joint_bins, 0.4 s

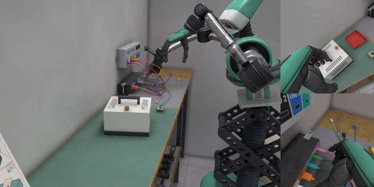R joints 116 43 -120 93 -123 85 -26, 633 -300 71, 45 1 -89, 1 -100 -1, 69, tips 15 -11 123, 15 102 125, 6 44 74, -10 40 66, -22 39 59. L joints -29 85 85 131 94 -97 36, 373 332 307, 0 0 -100, -100 0 0, 61, tips 15 -9 125, 21 -85 126, 4 -85 125, -12 -86 122, -27 -87 110. Torso joints 189. Base. Camera 210 1541 538, 24 -92 -30, -97 -26 1

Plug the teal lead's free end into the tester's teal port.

152 153 133 181 132 155 132 113 128 141 119 128 119 128 128 128 128 128 128 128 128 128 128 128 128 128 128 128 128 128 161 128 128 128 128 128 128 128 128 128 128 128 128 128 128 128 128 128 128 128
